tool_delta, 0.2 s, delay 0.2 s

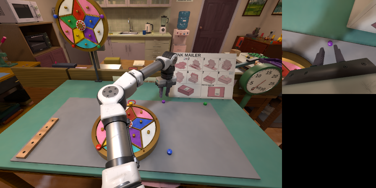R 141 413 581, -1 100 0, 94 1 34, 31. Base. Head 4 35. Camera 1342, 0 57 82, 100 0 0

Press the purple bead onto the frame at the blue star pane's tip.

R500505522500500500500
